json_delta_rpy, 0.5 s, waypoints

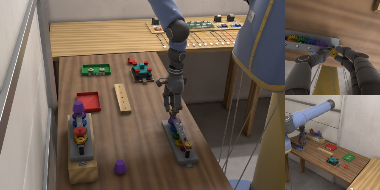R 502 48 89, 0 0 -100, 11 -99 0, 12, tips 0 -18 175, 15 18 177, -15 16 177. Base. Camera 883 1310 915, -17 -85 -50, -98 18 2

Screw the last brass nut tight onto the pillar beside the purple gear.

{"arm": {"position": {"x": 1.9, "y": -1.8, "z": -1.1}, "rotation": {"roll": 0.1, "pitch": 0.1, "yaw": -48.9}, "grip": 0.00, "thumb": {"thumb_x": 0.0, "thumb_y": 30.7, "thumb_z": -15.9}, "index": {"index_x": 0.0, "index_y": -24.7, "index_z": -10.9}, "middle": {"middle_x": 0.0, "middle_y": -23.9, "middle_z": -10.9}}, "base": {"forward": -0.3, "left": -0.2, "turn_left": 0.0}}
